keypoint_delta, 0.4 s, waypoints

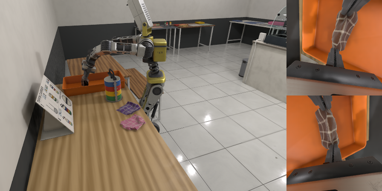R -557 641 1624, -39 89 -23, -84 -44 -31, 2. L -522 639 1516, -43 90 -7, 85 43 31, 3. Base. Camera 760, 0 48 88, 100 0 0

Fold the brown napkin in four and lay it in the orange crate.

R533531511497500500490495497 L533533512492496495500499498 B500500500
